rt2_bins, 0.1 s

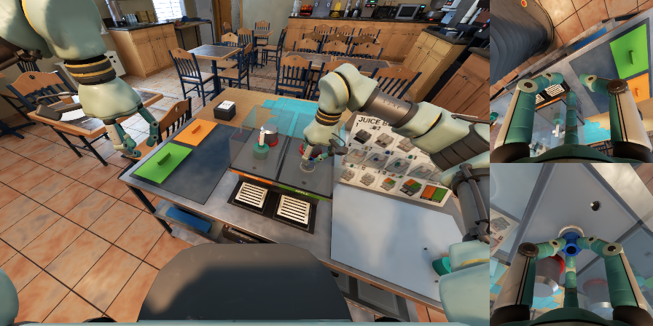R 498 -221 228, 0 0 -100, 27 96 0, 19, tips 0 -18 146, 16 8 145, -15 7 145. L 408 253 365, 1 0 -100, 37 93 0, 30, tips 0 23 147, 20 -11 147, -20 -12 147. Base. Camera 107 0 615, 69 0 -72, 0 -100 0

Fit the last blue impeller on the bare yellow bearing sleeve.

0 128 128 126 128 128 128 247 128 128 128 128 128 128 128 128 128 128 128 128 128 128 128 201 128 128 128 128 128 128 128 128 128 128 128 128
